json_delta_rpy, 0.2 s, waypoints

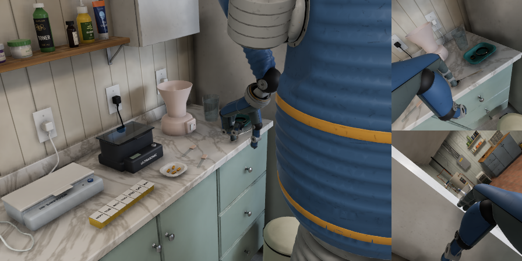R 561 -58 504, 91 39 -14, 40 -92 0, 154, tips 26 -17 196, 37 167 199, 7 168 200, -22 168 194. L 540 183 28, 8 -8 -99, -79 -61 -1, 46, tips 27 -25 198, 26 -124 200, 11 -70 120, -18 -64 107. Camera -677 514 624, 91 -11 -40, -14 -99 -5

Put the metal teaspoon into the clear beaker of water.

{"right": {"position": {"x": 0.0, "y": 0.4, "z": 0.1}, "rotation": {"roll": 0.0, "pitch": 0.0, "yaw": -0.1}}, "left": {"position": {"x": -14.6, "y": 19.3, "z": -3.5}, "rotation": {"roll": 0.0, "pitch": 1.0, "yaw": 0.4}, "thumb": {"thumb_x": -0.2, "thumb_y": -0.5, "thumb_z": 0.1}, "index": {"index_x": -0.8, "index_y": -0.1, "index_z": 0.0}, "middle": {"middle_x": -0.1, "middle_y": 0.5, "middle_z": -0.7}, "ring": {"ring_x": 0.0, "ring_y": 0.3, "ring_z": -0.5}}}
